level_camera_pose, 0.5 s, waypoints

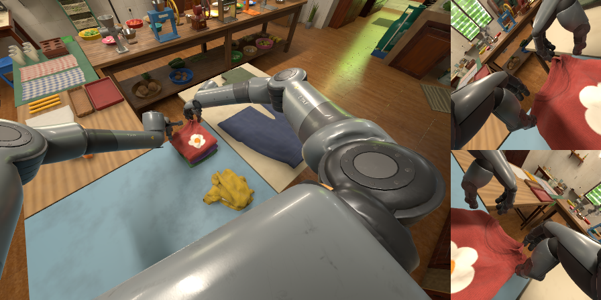R -172 590 595, 0 100 0, -90 0 43, 43, tips 16 17 124, 26 76 125, 6 77 125, -15 77 121. L -283 597 494, -1 100 0, 35 0 -94, 44, tips 17 -16 123, 26 -77 125, 6 -77 125, -15 -77 121. Base. Camera 688, 0 83 55, 100 0 0
R457648399500600500410500543043t500500500i500500500m500500500r500500500 L429649373499600500535500406044t500500500i500500500m500500500r500500500 B500500500

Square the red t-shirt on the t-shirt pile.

R467632394485599508411483542043t500499500r500501500 L430633360494599515534516408044
